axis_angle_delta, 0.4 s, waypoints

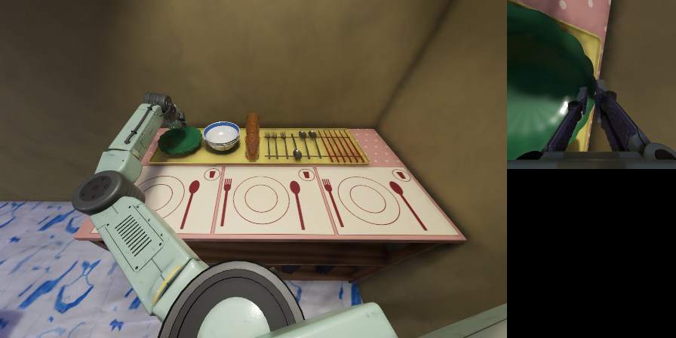R 1016 149 64, 64 -6 -77, 77 -7 64, 12. Base. Head -14 47. Camera 233 -19 527, 66 -17 -73, -24 -97 0

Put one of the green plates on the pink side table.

position: -1.0 0.2 -1.6; rotation: 0.27 -0.94 0.21 0.2; gripper: 1.2
head: -0.1 0.0
